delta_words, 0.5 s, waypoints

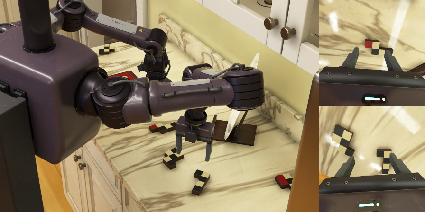R 111 1017 1255, -1 100 1, 93 1 -37, 85. L -9 1017 1488, 0 100 0, 85 0 52, 62. Base. Camera 1096, 0 55 83, 100 0 0

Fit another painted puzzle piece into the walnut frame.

R left 2 away 4 tipaway 0 L left 2 down 1 away 4 tipaway 0 B500499500
